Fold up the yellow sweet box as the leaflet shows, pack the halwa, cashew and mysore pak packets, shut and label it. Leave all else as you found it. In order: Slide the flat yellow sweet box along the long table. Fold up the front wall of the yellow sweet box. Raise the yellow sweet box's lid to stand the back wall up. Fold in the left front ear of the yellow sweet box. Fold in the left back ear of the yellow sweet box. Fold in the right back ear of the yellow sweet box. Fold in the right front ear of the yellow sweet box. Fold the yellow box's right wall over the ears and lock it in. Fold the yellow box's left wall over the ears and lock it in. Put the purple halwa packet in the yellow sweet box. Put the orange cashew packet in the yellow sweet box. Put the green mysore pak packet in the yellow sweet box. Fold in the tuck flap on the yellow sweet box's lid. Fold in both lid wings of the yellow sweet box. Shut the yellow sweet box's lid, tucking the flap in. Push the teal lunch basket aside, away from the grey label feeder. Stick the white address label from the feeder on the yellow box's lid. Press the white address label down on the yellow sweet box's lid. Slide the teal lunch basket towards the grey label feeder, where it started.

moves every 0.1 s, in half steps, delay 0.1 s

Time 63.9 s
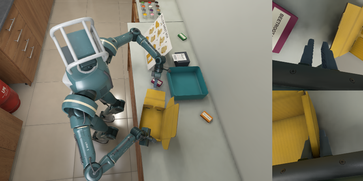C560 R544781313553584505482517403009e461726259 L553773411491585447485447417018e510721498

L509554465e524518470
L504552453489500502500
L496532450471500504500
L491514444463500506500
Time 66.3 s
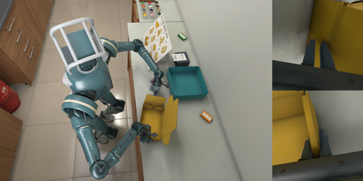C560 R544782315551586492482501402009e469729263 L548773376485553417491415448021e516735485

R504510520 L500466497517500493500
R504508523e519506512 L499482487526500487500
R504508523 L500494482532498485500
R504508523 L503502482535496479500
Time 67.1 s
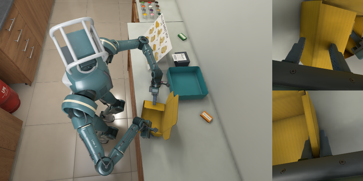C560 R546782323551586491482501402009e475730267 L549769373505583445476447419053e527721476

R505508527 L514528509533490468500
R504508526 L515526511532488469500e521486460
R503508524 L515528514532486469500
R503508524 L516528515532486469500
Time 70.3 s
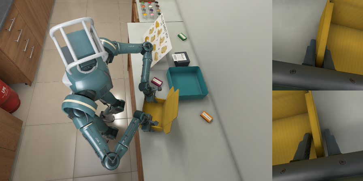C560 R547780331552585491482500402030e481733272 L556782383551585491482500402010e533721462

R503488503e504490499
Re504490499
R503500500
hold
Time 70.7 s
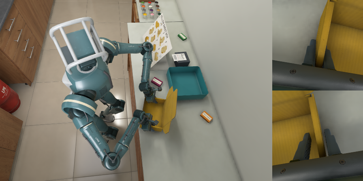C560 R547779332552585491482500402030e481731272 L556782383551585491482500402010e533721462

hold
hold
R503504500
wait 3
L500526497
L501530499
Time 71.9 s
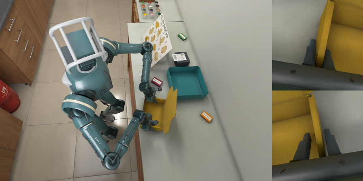C560 R547779332552585491482500402030e481732272 L556783383551586491482500402010e533721462

R504502499 L501528499
L501522499
L501514499
L501510499
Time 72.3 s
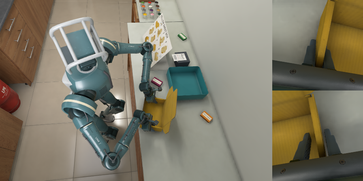C560 R548779332552585491482500402030e481732272 L556783383551586491482500402010e533721462

L501508499
hold
hold
L501504499499498496520
L501500499
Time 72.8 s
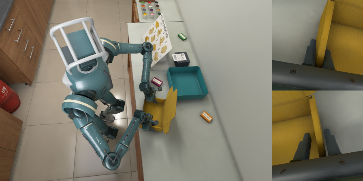C560 R548779332552585491482500402030e481732272 L556783383550586491482500402010e533721463

L501492499
L501486499
L500488497500500497500
hold
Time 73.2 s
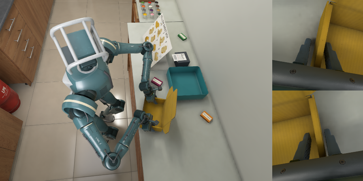C560 R548779332552585491482500402030e482732272 L556780383552585491483500402030e533721463

hold
hold
R500458500 L500470500500500500540
R496414496 L500442503500500500540e505464503
R477406480501502504500 L501434510499494501540
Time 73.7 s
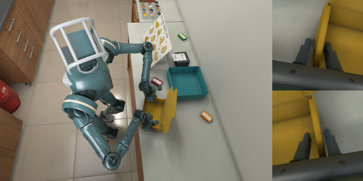C560 R548773332552585491483500402030e482728271 L556776383552585491482500402039e533717463

R453424462502502511500 L502442517498488504540
R438438448503500516500 L501450526498480507540
R431446441505500517500 L504456534497474508540
R427452436505502517500 L503464543497470511537
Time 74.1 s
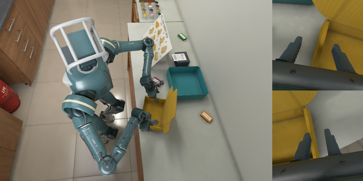C560 R537757323545589492482500402030e473720263 L556764387550587495493498400075e533712466

R426452437505502517500 L503472548495466512500
R426452437503500519500 L504476550495462512500
R424452436503500519500 L504476550495462512500e492486524
R423458434505502517500 L504480550495464512500e490486525
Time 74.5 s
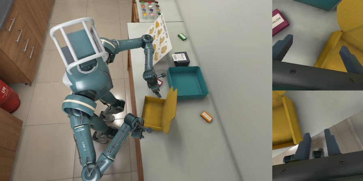C560 R522747310534594494482500402030e456712255 L557758397542591504519495402107e531710472

R420466434505502517500 L503488551495464512500e489490526
R419490433503500519500e392466489 L501502550495462512500e487502530
R419514430503500519500 L503514548495462512500
R419528430503500519500 L503524548495464512500
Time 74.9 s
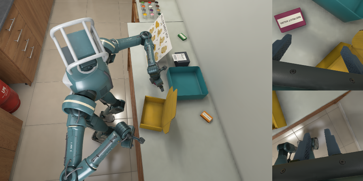C560 R503742294520598497481501402030e433704252 L558757409530595511549494413107e528709478

R418532431503500519500 L503528548495464512500
R418528431503502516500 L503530548495464512500
R418528431503502516500 L501530547497464511500
R418528431502500517500e417476533 L501530547497462511500
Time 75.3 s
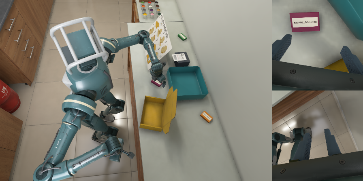C560 R488748281510600499480501402030e409697257 L558762418519597514568497427107e525713484

R424526436502500517500 L502528544495466512500
R451516460502500511500 L501518528497478508500
R481506485
L500502500
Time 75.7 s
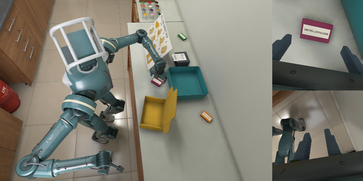C560 R475752270500600501480501402030e400694262 L559767426510599514582500443107e522714487

hold
R501500501
hold
hold
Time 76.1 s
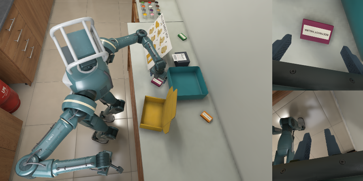C560 R475752270500600500480500402030e401694262 L559767426510598514582500442107e522714487

R499500501
hold
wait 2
L501530507
L502558514500502500500
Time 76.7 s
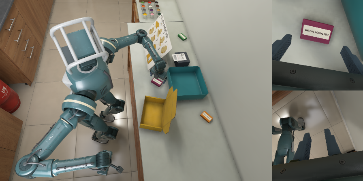C560 R475752270500600500480500402030e400694262 L559767426510598514582500442107e522715487

L503564519
L503554513e493512507
L505548509
L505540506
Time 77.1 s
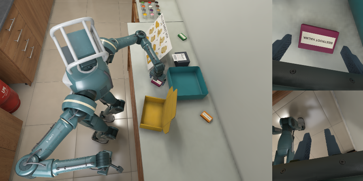C560 R475752270500600500480500402030e400694262 L559780429510599514581500442107e520719488

L503524503
hold
L500500500
hold
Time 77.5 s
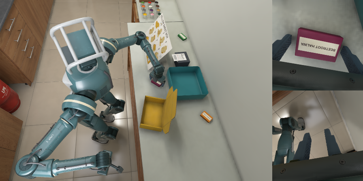C560 R475752270500600500480500402030e400694262 L560785430510599514581500442107e520720488

hold
hold
hold
L501498501
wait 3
L500500500500500500474
hold
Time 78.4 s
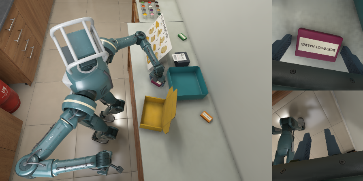C560 R475752270500600500480500402030e400694262 L560784430510599514581500442107e520720488

hold
hold
hold
hold
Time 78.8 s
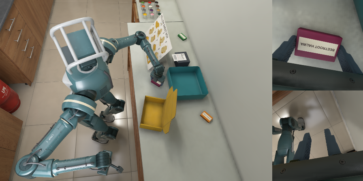C560 R475752270500600500480500402030e400694262 L560784430510599514581500442084e520720488

hold
L500500500500500500496
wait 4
L499458490500502500500
L497420476500508500500
R500500500 L495416446500520500500
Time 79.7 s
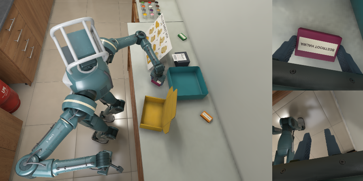C560 R475752270500600500480500402030e400694262 L560776428510599514580500440084e521717488

L492436419500530500500
L490448404500536500500e542482436
L490452402500536500500e541476432
L489452403500536500500
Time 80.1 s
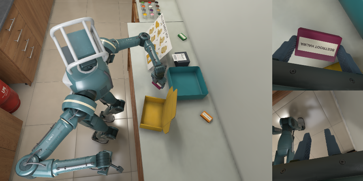C560 R475753270500600500480500402030e401695262 L558764409513598511563500422084e529713475

L489452403500536500500
L489450403500538500500
L490450402500538500500
L492452403500536500500
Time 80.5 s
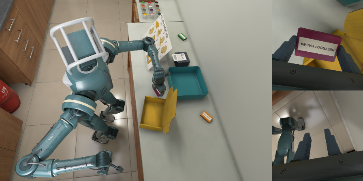C560 R475752270500600500480500402030e401695262 L555753388516598507539501408084e536709458

L489452403500536500500
L489452403499536499500e506464420
L492458403499536499500
R500500500 L497490403500538500500
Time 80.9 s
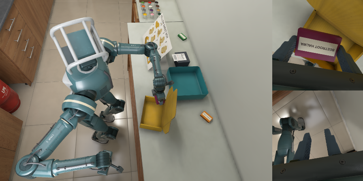C560 R475752270500600500480500402030e401694262 L553744367517598503513500401084e537702440

L503524404500538500500
L508548407500538500500
L512556417497534500500
L509540450499520499500
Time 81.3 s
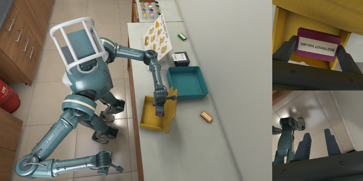C560 R475752270500600500480500402030e401694262 L554751348517599498486501401084e535705423

L504516483499508499500
hold
hold
hold
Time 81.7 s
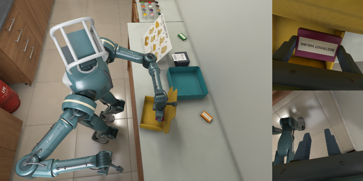C560 R475752270500600500481500402030e401694262 L555753345517598497482500402084e535706421

hold
L498530504
L498560504
L498574504
L500572503e498530504
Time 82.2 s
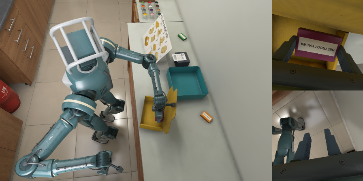C560 R475752270500600500480500402030e401694262 L555762346517598497482500402084e534712422

L500570503
L501564501
L500554500
L500544500
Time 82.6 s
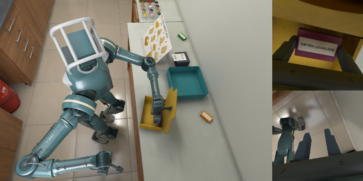C560 R475752270500600500480500402030e401695262 L555776346517598497482500402084e534718422

L500536500
L500530500
L499518499
hold
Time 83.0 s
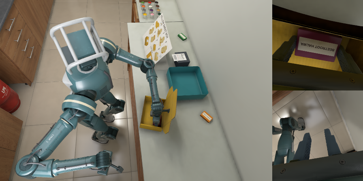C560 R475752270500600500480500402030e401695262 L555783346517598497482500402084e533722422

L500502500
hold
L500500500
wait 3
L500500500500500500510
L500500500500500500509
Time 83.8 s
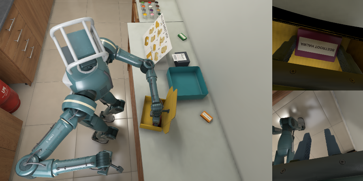C560 R475752270500600500480500402030e401695262 L555784346517598497482500402093e533722422

L500502500
hold
hold
hold
L496466501
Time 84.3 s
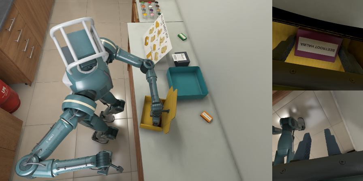C560 R475752270500600500480500402030e401695262 L555784346517598497482500402093e533722422

L490432501
L493416501
L497418500
L500418500
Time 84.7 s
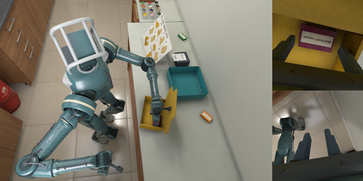C560 R475752270500600500480500402030e401695262 L553770346517598497482500402093e534715423

L500422500e504454499
L500452500
L500484500
L500500500
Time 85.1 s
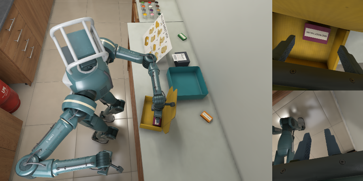C560 R475752270500600500480500402030e401695262 L553757346517598497482500402093e535709423

hold
hold
B500501495
B499502487
B498503477
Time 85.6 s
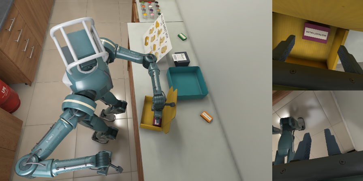C560 R473752270500600500479500402030e398695263 L553757345517598497480500402093e535708422

B498504467
B498505458
B497506450
B496508442
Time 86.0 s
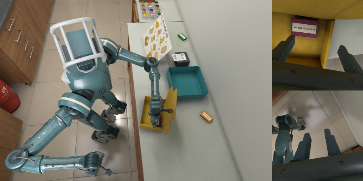C560 R458752269500600500467500405030e383695270 L546757334516598495469500405093e538709412

B496509435
B496509430
B496509426
B495510422
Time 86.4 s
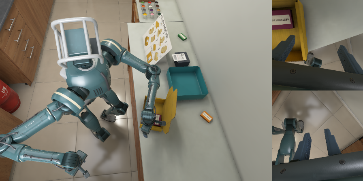C560 R432752271500600500449500414030e359695288 L532757316515598492450500413093e540709395

B495511419
B495511418
B496511418
B496511420
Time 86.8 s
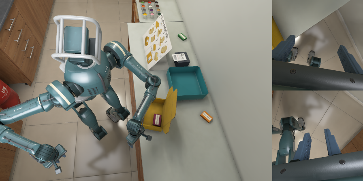C560 R400752282500600500427500431030e337695314 L508757299512598488429500430093e538709374

B495510422
B495509425
B496509429
B496509436
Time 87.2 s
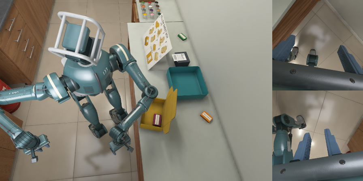C560 R379752295500600500415500447030e322695343 L488757290510598486416500445093e531709356

B497508443
B497506450
B497505457
B498504467
